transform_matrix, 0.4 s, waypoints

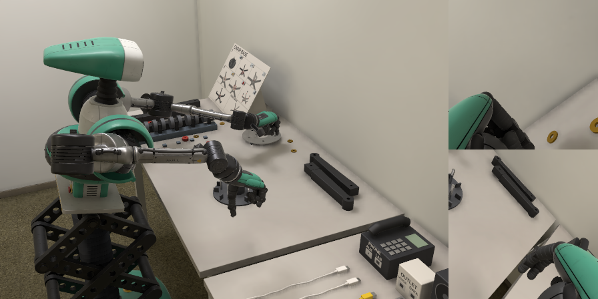R 357 -456 179, 0 -1 -100, 96 27 -1, 66, tips 15 6 125, 24 87 125, 6 88 126, -10 40 66, -21 39 59. L 755 144 59, 49 24 -84, -84 -15 -53, 0, tips 21 -44 80, 18 -46 124, 6 -43 74, -10 -40 66, -23 -39 60. Base. Camera -97 -1513 954, 31 83 -46, 93 -37 -3
right matrix: -0.273 0.962 -0.005 0.357 0.962 0.273 -0.009 -0.456 -0.007 -0.007 -1.000 0.179; gripper: 0.066; thumb: 0.015 0.006 0.125; index: 0.024 0.087 0.125; middle: 0.006 0.088 0.126; ring: -0.010 0.040 0.066; little: -0.021 0.039 0.059
left matrix: 0.247 -0.837 0.488 0.755 -0.961 -0.145 0.237 0.144 -0.128 -0.527 -0.840 0.059; gripper: 0.000; thumb: 0.021 -0.044 0.080; index: 0.018 -0.046 0.124; middle: 0.006 -0.043 0.074; ring: -0.010 -0.040 0.066; little: -0.023 -0.039 0.060
base: 0.000 0.000 0.000

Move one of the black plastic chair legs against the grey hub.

right matrix: -0.273 0.962 -0.003 0.356 0.962 0.273 -0.009 -0.456 -0.008 -0.005 -1.000 0.179; gripper: 0.067; thumb: 0.015 0.005 0.125; ring: -0.010 0.040 0.065
left matrix: 0.110 -0.980 0.166 0.717 -0.993 -0.100 0.070 0.213 -0.052 -0.172 -0.984 0.074; index: 0.017 -0.048 0.124; middle: 0.006 -0.043 0.075; little: -0.022 -0.039 0.060
